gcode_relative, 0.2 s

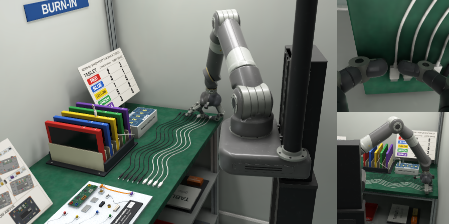R 255 -606 9, 6 -17 -98, 97 -23 10, 13, tips 0 -20 158, 30 125 157, 0 17 160, -30 125 157. Base. Camera 108 1139 854, 19 -89 -41, -98 -18 -6

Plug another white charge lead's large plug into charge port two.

G91 G1 X-1.2 Y-0.3 Z-1.6 A0.0 B0.0 C0.0 S13.4
